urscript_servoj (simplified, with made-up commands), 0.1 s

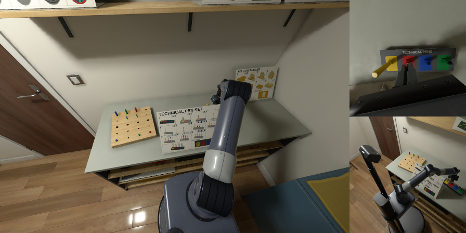R joints 29 66 46 6 60 -40, 638 -297 933, 16 1 -99, 15 -99 1, 7. Torso joints 576. Base. Head -9 49. Camera 17 140 1598, 64 -11 -76, -16 -99 0
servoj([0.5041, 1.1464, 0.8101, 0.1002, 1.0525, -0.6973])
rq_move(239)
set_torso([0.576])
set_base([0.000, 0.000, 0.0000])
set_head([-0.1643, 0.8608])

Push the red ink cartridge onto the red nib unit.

servoj([0.5028, 1.1636, 0.8116, 0.0994, 1.0406, -0.6964])
rq_move(254)
set_base([0.000, 0.000, 0.0001])
